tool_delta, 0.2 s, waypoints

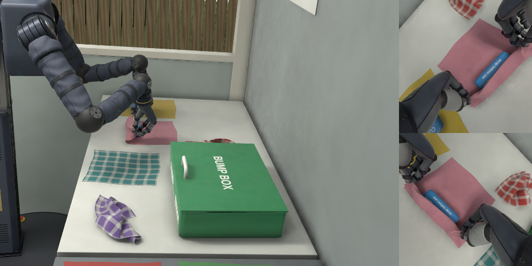R -190 785 1819, -50 87 -4, 80 47 36, 0, tips 13 37 124, 17 51 126, 4 50 125, -13 47 122, -28 49 109. L -219 786 2007, -50 87 -4, -87 -50 7, 0, tips 12 -38 125, 17 -49 125, 4 -51 126, -13 -47 121, -27 -49 109. Base. Camera 832, 3 39 92, 100 -8 0

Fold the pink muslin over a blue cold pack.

R498503499500500500501t505523491i502485494m501494497r500501500l500501500 L499496499t505474490i502513495m500507496r500500500l500499500 B500500500
